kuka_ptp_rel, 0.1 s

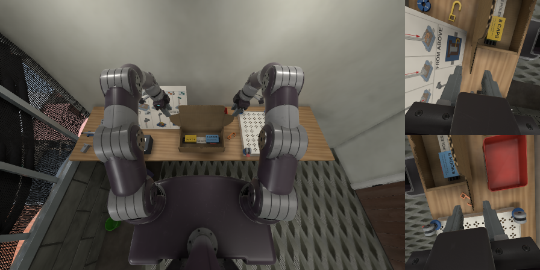R joints 6 50 9 76 20 48 -110, 550 -184 236, 0 25 -97, 100 0 0, 36. L joints 7 46 18 70 18 50 -109, 547 198 236, -1 -24 -97, -100 0 1, 36. Torso joints 845. Base. Head 0 60. Camera 10 0 903, 50 0 -87, 0 -100 0

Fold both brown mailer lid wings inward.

R: PTP_REL {A1 -0.37, A2 1.29, A3 0.44, A4 -0.61, A5 -0.27, A6 -1.23, A7 0.20}
L: PTP_REL {A1 -0.36, A2 1.21, A3 0.59, A4 -0.40, A5 0.47, A6 -1.42, A7 -0.31}
